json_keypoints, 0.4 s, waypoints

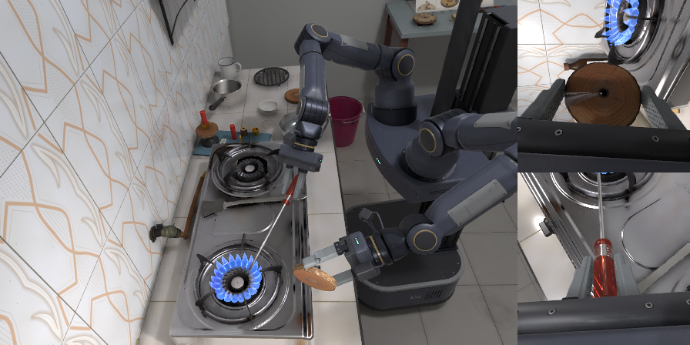R 503 271 196, 37 51 -78, 81 -59 0, 25. L 485 546 227, 94 6 -35, -35 1 -94, 92. Base. Camera 569 955 932, 1 -73 -69, -99 8 -11
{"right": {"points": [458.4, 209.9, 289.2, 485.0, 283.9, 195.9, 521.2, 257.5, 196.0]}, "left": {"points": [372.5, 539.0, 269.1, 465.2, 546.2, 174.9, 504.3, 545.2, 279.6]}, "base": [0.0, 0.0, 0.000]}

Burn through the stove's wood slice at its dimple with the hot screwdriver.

{"right": {"points": [458.2, 209.8, 289.7, 494.9, 276.7, 196.5, 511.2, 264.8, 196.5]}, "left": {"points": [372.5, 539.2, 269.2, 466.9, 546.1, 179.5, 502.6, 545.3, 275.2]}, "base": [-0.1, 0.0, 0.000]}
